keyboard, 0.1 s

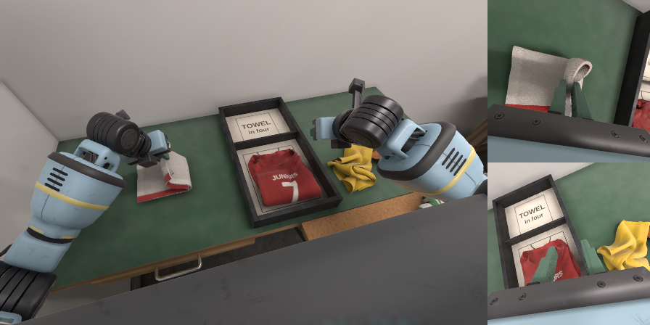R 211 420 431, -6 75 66, 100 1 8, 40. L -236 503 412, 11 89 44, 94 -23 23, 10. Base. Head -15 52. Camera 1398, 0 79 61, 100 0 0

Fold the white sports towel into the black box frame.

L> a8 f5 s3 l1 x5
